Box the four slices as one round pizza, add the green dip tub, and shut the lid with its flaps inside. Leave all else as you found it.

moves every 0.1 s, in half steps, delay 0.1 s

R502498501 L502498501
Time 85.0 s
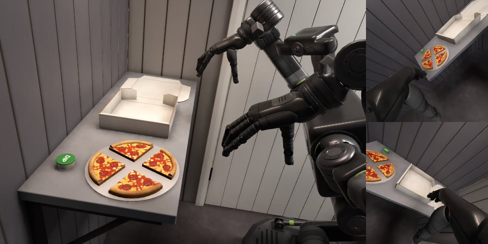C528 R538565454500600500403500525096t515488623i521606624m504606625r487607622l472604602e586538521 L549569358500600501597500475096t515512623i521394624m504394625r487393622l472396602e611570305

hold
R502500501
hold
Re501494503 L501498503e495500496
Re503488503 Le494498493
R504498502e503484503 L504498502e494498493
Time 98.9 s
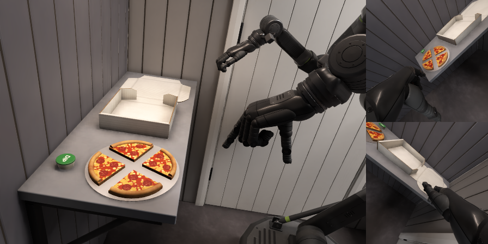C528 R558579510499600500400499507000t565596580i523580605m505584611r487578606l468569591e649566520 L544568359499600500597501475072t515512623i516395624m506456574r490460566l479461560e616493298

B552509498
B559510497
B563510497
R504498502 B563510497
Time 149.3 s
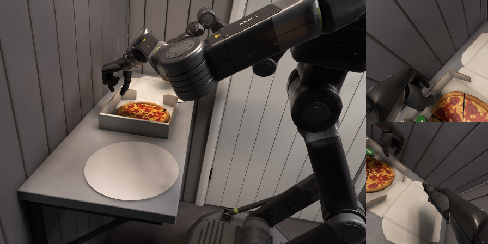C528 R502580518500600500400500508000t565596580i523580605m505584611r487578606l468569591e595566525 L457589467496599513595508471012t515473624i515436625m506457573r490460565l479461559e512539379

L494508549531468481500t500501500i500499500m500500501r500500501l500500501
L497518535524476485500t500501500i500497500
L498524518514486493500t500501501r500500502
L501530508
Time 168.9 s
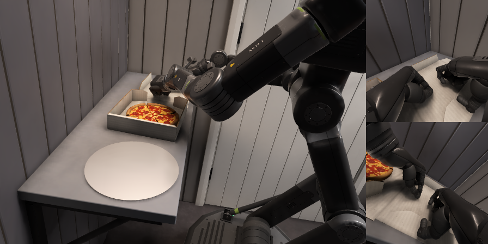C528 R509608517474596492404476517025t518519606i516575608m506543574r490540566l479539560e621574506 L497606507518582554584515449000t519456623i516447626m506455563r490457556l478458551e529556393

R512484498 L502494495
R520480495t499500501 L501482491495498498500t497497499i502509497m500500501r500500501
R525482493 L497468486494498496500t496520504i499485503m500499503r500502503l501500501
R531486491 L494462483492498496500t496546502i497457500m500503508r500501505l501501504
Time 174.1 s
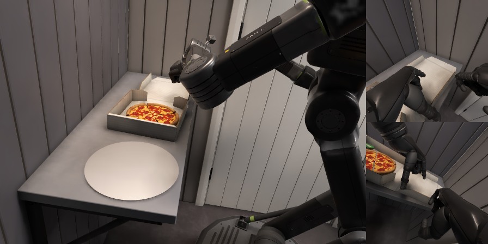C528 R552594515482598494408486537024t516519606i516575608m506543574r490540566l479539560e656572483 L525590505532587538575502434071t515512623i515396624m506456574r490459566l479461560e525548391

B467519440
B473515451
B481510467
B491505485
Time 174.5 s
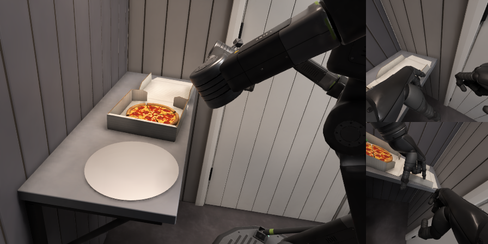C528 R575594510482598497415486551024t516519606i516575608m506543574r490540566l479539560e671572464 L547590505537587533563502422071t515512623i515396624m506456574r490459566l479461560e529548393

hold
hold
hold
hold
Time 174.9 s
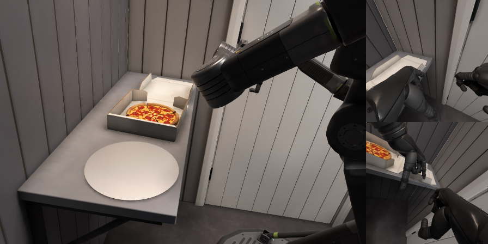C528 R577594510482598497416486553024t516519606i516575608m506543574r490540566l479539560e672572464 L548591506538587532562502422071t515512623i515396624m506456574r490459566l479461560e529547393

hold
hold
L499498498
hold
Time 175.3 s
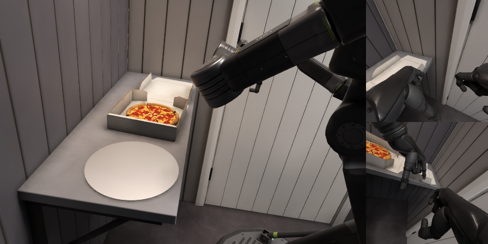C528 R577594510482598497416486553024t516519606i516575608m506543574r490540566l479539560e672572464 L549590505538587532562502422071t515512623i515396624m506456574r490459566l479461560e529548393

hold
hold
hold
hold
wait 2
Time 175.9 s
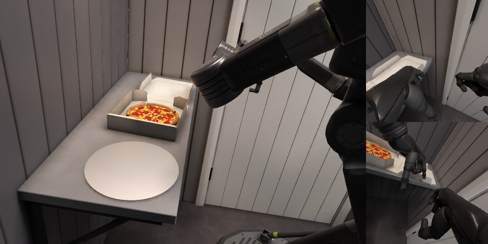C528 R577594510482598497416486553024t516519606i516575608m506543574r490540566l479539560e672572463 L548590505538587532562502422071t515512623i515396624m506456574r490459566l479461560e529547393

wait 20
R462498520502496496500t500504500i500495500 L467498492494488505500
R425500542502492493500 L433496487487474509500
R403500556502488490500i500495500 L412496484481466511500
R404502554501488489500i500496500 L412496484481466511500
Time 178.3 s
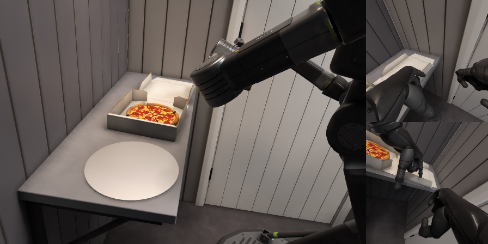C528 R565594516486599497413489548019t516523606i517570608m506543574r490540566l479539560e659573473 L538590503530591530573499431071t515512623i515396624m506456574r490459566l479461560e528546393

R405498556502488490500 L415496484482468513500
R406498553502488490500t501503500 L417494484482468513500e490478516
R407498552502490490500t500500499i500498500 L419494483482466513500e492476521
R407498552502490490500t501503499i501496499m500500498r500500498l500500498e412454569 L417494484482466513500e494476524
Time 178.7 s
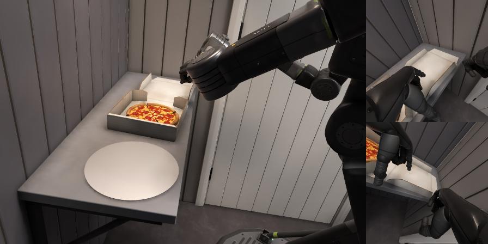C528 R545595526494600498409495541015t517525606i517567608m506543574r490540566l479539560e638568486 L520590499516596523587497450071t515512623i515396624m506456574r490459566l479461560e526542395

R407500552503488492500t500499500i500499500m500501500r501500500l501500500e415446567 L416496483482468513500
R417504548503490492500t500503500i500498499m500500499r500500499l501500499e422440560 L417496485481468514500
R443512532503492495500t500501501i499503501m500500501r500500501l500500501e446456539 L417496484481466514500
R473520515e477476520 L423500485482468513500
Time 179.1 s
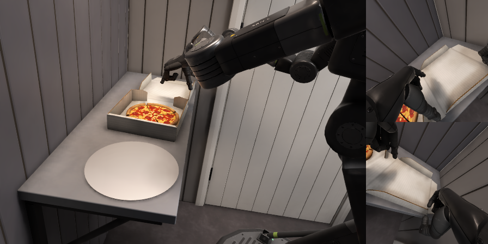C528 R528596535500600500406501534012t517527606i517565607m506543573r490540565l479539559e622556497 L502590494504599511596499472071t515512623i515396624m506456574r490459566l479461560e525538401

R494530502e495496504 L446514486488478508500
R500530497 L472528490494488505500
R502534496 L489544491
R500530497 L496544493
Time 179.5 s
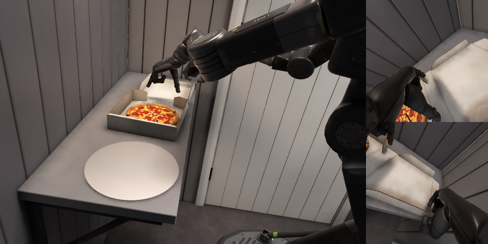C528 R527603535500600500406500534014t517527607i517568608m506543574r490540566l478539560e622556497 L494595492499600505599501483071t515512623i515396624m506456574r490459566l479461560e527537405

R500518497 L498532494500500500500
R500506497
hold
Rt500503500i500497500
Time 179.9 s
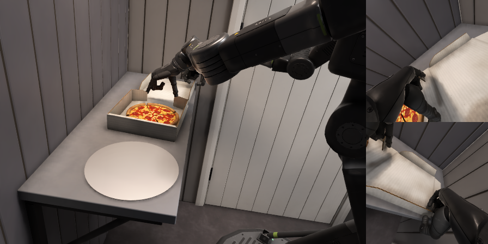C528 R527605536500600500406499534013t517527607i517568608m506543572r490540566l478539560e621556496 L494600491500600505599501483071t515512623i515396624m506456574r490459566l479461560e529539406

Rt501505500i501494500
Rt500505500
Ri501494500
Ri501494500
Ri500494500
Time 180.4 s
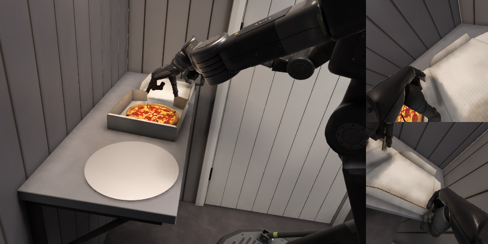C528 R527605536500600500406499534005t517532607i518561608m507543572r490540566l478539560e621556496 L494599491500600505599501483071t515512623i515396624m506456574r490459566l479461560e529539406

Rt500502500i500494500
Rt500503500i500494500
Rt500504499i501494499
Rt500504500
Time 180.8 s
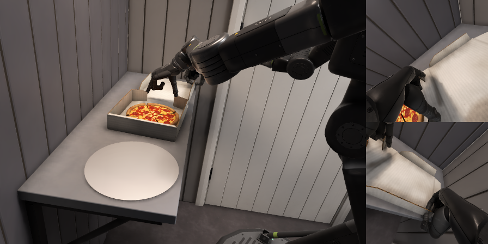C528 R527605536500600500406499534000t517534607i519554609m507543572r490540566l478539560e621556496 L494599491500600505599501483071t515512623i515396624m506456574r490459566l479461560e529539406

Rt500504500
Rt500500499i500498499
Rt501503497i501496497m500501500r500500498l501500498
Rt501506495i501493495m500500497r500500497
Rm500500497l501501497 L500498494
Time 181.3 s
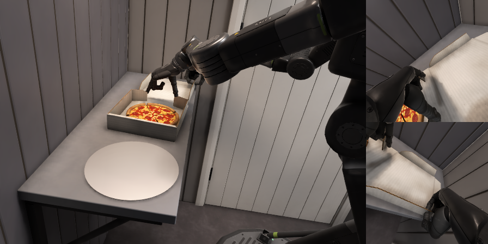C528 R527605536500600500406500534000t517536606i519551607m507544571r490540564l479539558e621556496 L494600491500600505599501483071t515512623i515396624m506456574r490459566l479461560e529539406

Rt501507497i502492496m500500497r500500497 L497504481
Rm500500497r500500497l501500498 L495508467
Rm500500497l500500498 L492512457
Rm500500497r500500497l500500498 L492512457
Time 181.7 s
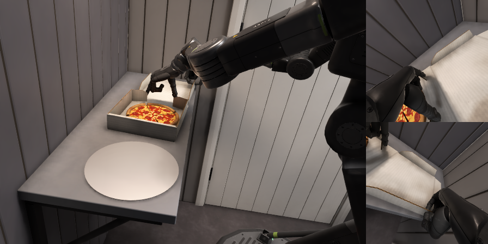C528 R527605536500600500406500533000t517536606i519551608m507544567r490540561l479540555e621557496 L493601486499600505599502483071t515512623i515396624m506456574r490459566l479461560e527541400

L493516464
Rm500501497r500501497l500501498 L495518476
L497520484i500498499
R502498496 L498518491
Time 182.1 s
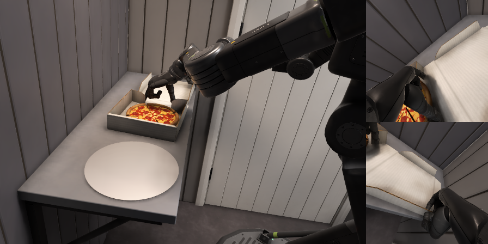C528 R527605535500600500406500534000t517536606i519551608m507544564r490541558l478541553e621557496 L492605481500600506599501483071t515512623i515396624m506456574r490459566l479461560e526543395

R498474491m500501499r500501498l500501498 L500512494
R490448485 Li500496499
R486428481t501505498i501495497
R485426476500498500500t501506497i501495496r499501499 Li500496498
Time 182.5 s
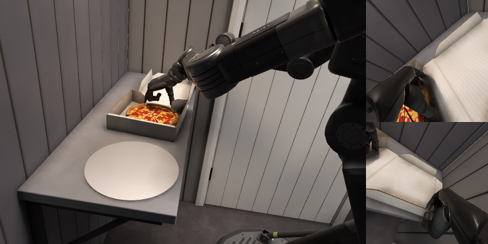C528 R526597533500600500406500534000t517536606i519550608m507545563r490542556l478542551e621556497 L492606480500600505599501483072t515512623i515394624m506456574r490459566l479461560e526543395

R488428471t501507497i501494496r499502499
R489430467500498500500t502508496i502493495e496486514 Lt501500500
R491432463500498500500r500501500e500482521
R490432458e495484518
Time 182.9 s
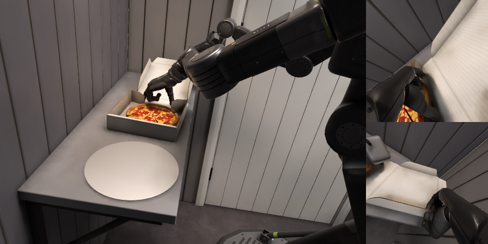C528 R524583527500600500405500532000t517536606i519550608m507545563r490543556l478542551e620554499 L492606480500600505599501483073t515512623i515393623m506456574r490459566l479461560e526543395

R489438454502498499500
R489440451506496498500 Li499500500
R487442448512496495500 Li499501501
R485444444519498491500e477478510
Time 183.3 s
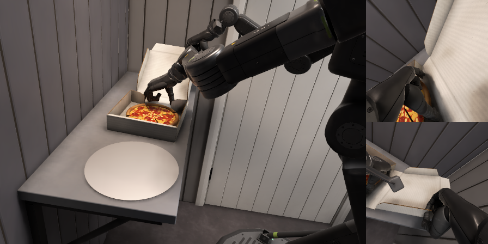C528 R522572518501600505405500530000t517536606i519550608m507545563r490543556l478542551e617552499 L492606480500600505599501483073t515512623i515393623m506456574r490459566l479461560e526543395

R484450439523498490500e476470518 Li500502501
R487456442523498490500e476464521 Li500503501
R491472463516498494500e482476513
R497488484 Lt502500499i500503500
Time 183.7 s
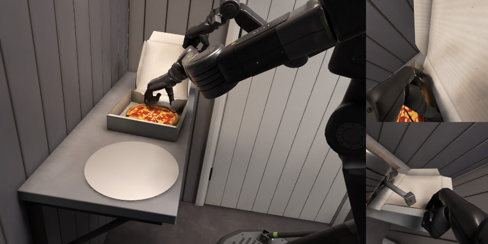C528 R521563508506598520404500529000t517536606i519550608m507545563r490543556l478542551e613546502 L492606480500600505599501483072t515512623i515395624m506456574r490459566l479461560e526543395

Rt501507497i501495497
Rt501507496i501494496 Li501503501
Rt501505498i501496498 Lt504499500i500503501
Rt501503498i501498498m500500501 Lt504498501i500505502
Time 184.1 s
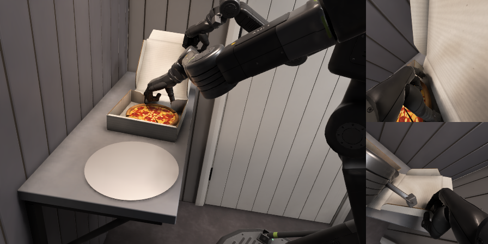C528 R521563508506598520404500529000t517536606i519550608m507545563r490543556l478542551e612546503 L492606480500600505599501483072t515513622i515396624m506456574r490459566l479461560e526543395

Rm500499501r500499501l501500501 Lt504496502i500506502
R502496496m500499502 Lt502495502i500507502
Rr500499502 Li500507502
Lt501496501i500507502
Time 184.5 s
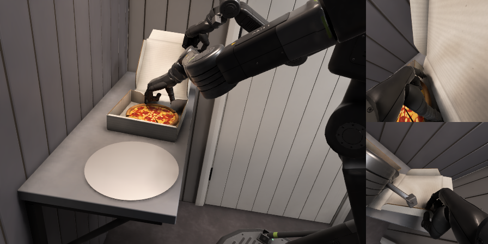C528 R521563508506598520404500529000t518536606i520550607m507544564r490542557l479542552e612546503 L492606480500600505599501483069t517512623i515399625m506456574r490459566l479461560e526543395

Lt500497500
Lt500497500i500507501
Li500506501
hold
Lt499498500
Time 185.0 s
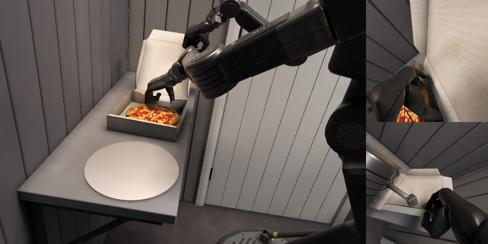C528 R521563508506598520404500529000t518536606i520550607m507544565r490542558l479542552e612546503 L492606480499600506599502483066t517510623i515401625m506456574r490459566l479461560e526543395

R501498502 L503500497t498489503i500509502
R504502507496500501500 L502482496504500499500t498484503i500510501e488492492
R505508514494502502500 L502458496509500498500t499482502i500512500
R506510519491502502500 L499438496513500497500t500489500
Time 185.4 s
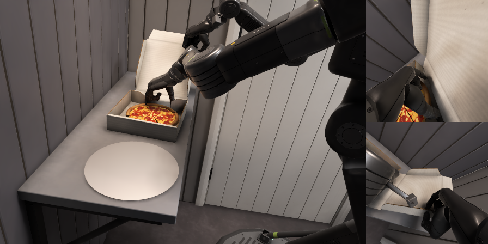C528 R521564509506598518404500529000t518536606i520550607m507544565r490542558l479542552e613547503 L492604480500600507599502483051t515499625i515410627m506456574r490459566l479461560e524542393

R507510518491500502500 L499430496517500495500t500494499i500506499
R506504510494500502500 L495432497520500496500t500492499i500509499
Rt501504498i500496498l500499500 L491440502520502496500t500491500i500511500
Rt501505498i500495498m500500499r500501499 L487446509519502494500t500490500i500512500
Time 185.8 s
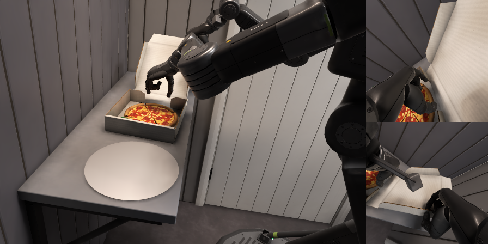C528 R521566512504599514405500530000t518536606i520551607m507544565r490542558l479542552e615547504 L491591480502598519599502483034t515487624i515420625m506456574r490459566l479461560e520540386

Rt501506497i500494497l500500499 L484450512517500496500t500490500i500512500
Rt501507497m500501499r500501498 L485450513520500496500t500491500i500505500e485486489
Rt501508497i501493496m500501499 L485452513520500496500t500499500i500502500
Rt502508496 L482454516520500496500t500496499i501506499m500500499l500500499
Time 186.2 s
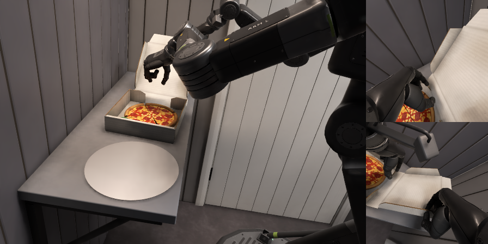C528 R521566512504599514405500530000t517536606i519550608m507545564r490543556l478541551e615547504 L488581483504594533599501483017t516476625i515431625m506456574r490459566l479461560e517538383

Rt501509496i501492495 L484456522517500496500t500499500i500503500m500500501l500499500
Ri498492494 L484462524513500497500t500498500m500500501l500499500
L484466527509500498500t500493499i500506499m500500499r500500499l500500499
L484472530507500499500t499499500i499501500m499500500r500500501l500501500
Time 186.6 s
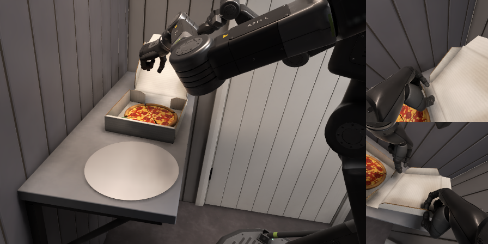C528 R521566512504599514405500530000t517537606i520550608m507545563r490543556l478541551e615547504 L484573488506590543599501483015t516475624i516434625m506456574r490459566l479460559e516536384

L482472534507500499500t499499500i499499500m499500500
L481472536506500500500m500500501
L482474537506500500500i500498500
L483474536507500499500
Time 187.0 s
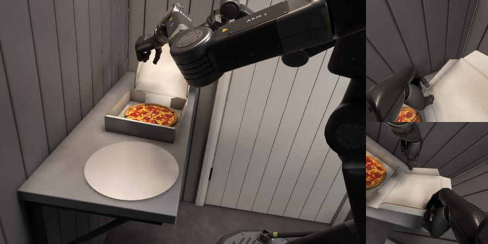C528 R521566512504599514405500530000t517537606i519550608m507545563r490543556l478541551e615547504 L479568495507588546599501483012t515473624i515435625m506456574r490459566l478461559e517533391

L483476536506500498500
L482474534506500498500
L483476536506500500500e505474536
L488482535506500500500
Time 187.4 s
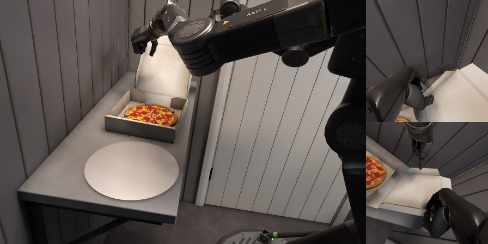C528 R521566512504599514405500530000t517537606i519550608m507545563r490543556l478541551e615547504 L475563502508586550598501483012t515473624i515434625m506456574r490459566l478461559e517529398

L491490532506500500500
L497500527
L501508523
Rt503509495 L504514523
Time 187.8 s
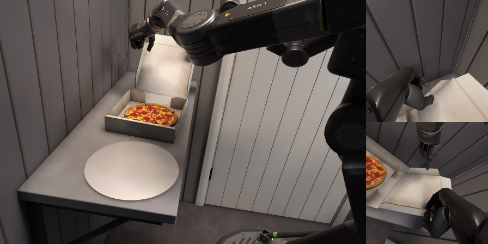C528 R521566512504599514405500530000t517537606i519550608m507545563r490543556l478541551e615547504 L473562509508585552598501482012t515473624i515434625m506456574r490459566l478461559e519526404

L507518523
L507520523
L507520520t500497500i500502500
L505512512t500495500i500504500
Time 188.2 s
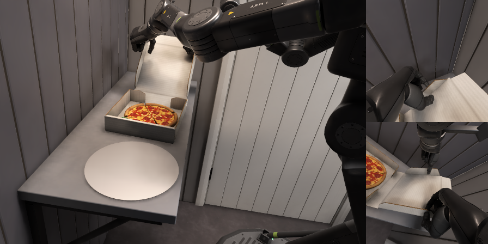C528 R521566512504599514405500530000t518537606i519550608m507545563r490543556l478541551e615547504 L473566514508585552598501483012t515473624i515434625m506456574r490459566l478461559e523526410

Lt500495500
Lt500496500i500504500
L502496496t500496500i500504500
Lt500496500i500503500
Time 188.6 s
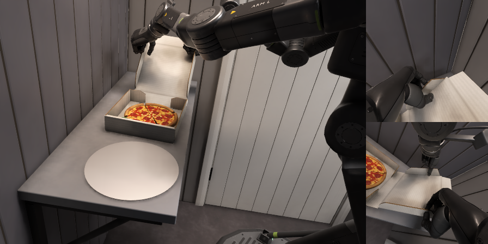C528 R521566512504599514405500530000t518537606i519550608m507545563r490543556l478541551e615547504 L474567515508585552598502483005t515467624i515438625m506456574r490459566l478461559e524526411

Lt500496500i500499500
Lt500496500
Lt500496500
Lt500496500
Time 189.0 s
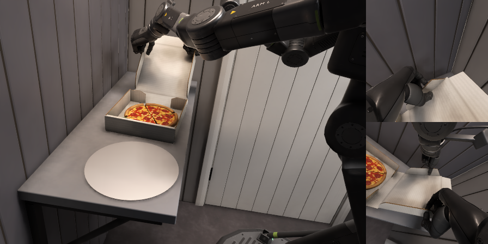C528 R521566512504599514405500530000t518537606i519550608m507545563r490543556l478541551e615547504 L474567515508585552598502483000t515462624i515438626m506456574r490459566l478461559e524526411

Lt500496500
Lt500499500i500502500
Lt500495498i501507498m500500499r500500499l500499499
Lt501491496i502513496m500500497r500500497l501499498
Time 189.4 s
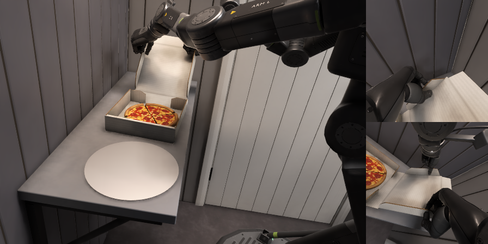C528 R521566512504599514405500530000t518537606i519550608m507545563r490543556l478541551e615547504 L474567515508585552598502483000t515459624i515438626m506456574r490459566l478461559e524526411

Lt501487495i502516495l501499497
Lt501490496m500500497r500500497
Rt501507497i501494496 Li502512496m500500497r500500497l500500498
Rt500502499i500498499 Lm500500497r500500497l500500498
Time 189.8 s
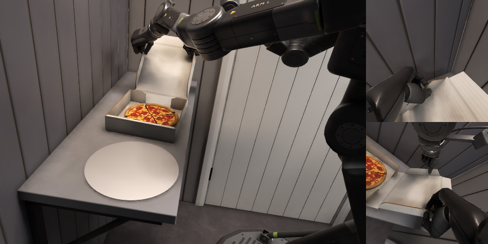C528 R521566512504599514405500530000t518537606i519550608m507545563r490543556l478541551e615547504 L473567515508585552598502483000t515455623i516442625m506456570r490459563l479460556e524526411

Rt500499500i500501500 Lm500500497r500500497l500500498
Rt500498500 Lm500500497r500500497l500499498
Rt500498500i500502501
Rt501498500i500503501 Lm500500497r500499497l500499498
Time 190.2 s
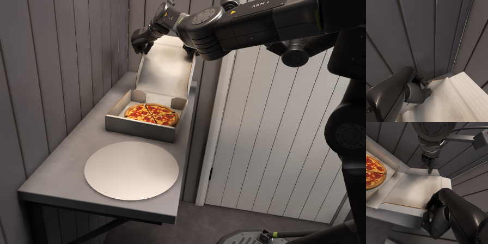C528 R521566512504599514405500530000t517534607i519551609m507545563r490543556l478541551e615547504 L474567515508585552598502483000t515455623i516442625m506456567r490460559l478459554e524526411

Rt500495501i499507500m500499502r500499501l500499501
Rt500491501i499511499m500499505r500498504l500499504
Rt500494501m500498507l500499503 Lm500499498r500499498l500499498
Rt500499499i499505499m499499507r500499506l501499506
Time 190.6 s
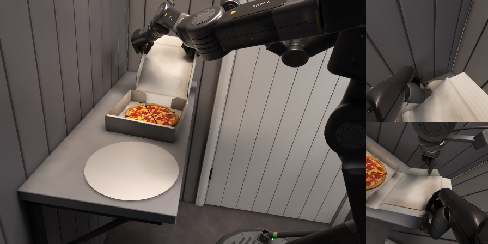C528 R521566512504599514405500530011t518526608i518562608m507544568r490541559l478540554e615547504 L474567515508585552598502483000t515455623i516442625m507456565r490458557l478459552e524526411

R502496496t500503499m499500506
R500480479t500504499r500499504l501499504
R502464463500500503500r500500502l500500502
R525466459495502515500t500502500m500500501r500500502l500500501
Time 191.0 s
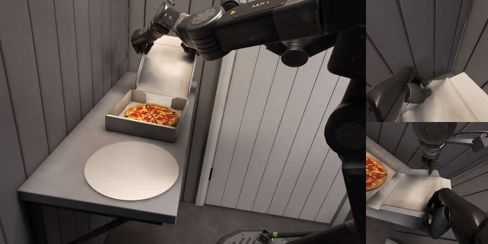C528 R522563509504599514405500530008t518530607i518563608m506544573r490540564l479539559e614547503 L474567515508585552598502483000t515455623i516442625m507455564r490458556l478458551e524526411

R557486468488506529500m500500501l500500501
R585508479482510543500
R595522484478512551500t500497500i500503500r500500501
R582540484476512555500t499491500i499509500 L503494495
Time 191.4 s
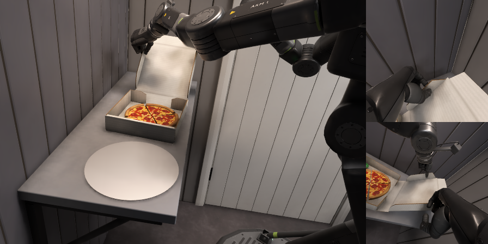C528 R535563504478598502409479537008t518531607i518564608m506543574r490540566l479539560e636559501 L474567515508585552598502483000t515455623i516442625m507455564r490458556l478458551e524526411

R561554484476512558500t498486502i498514500 L501490489
R542564484476512561500t497485506i497516507 L497490484
R531570484475514562500t497484512i498517515 L494490484
R514574483475514562500t499484515i499514516 L494490484
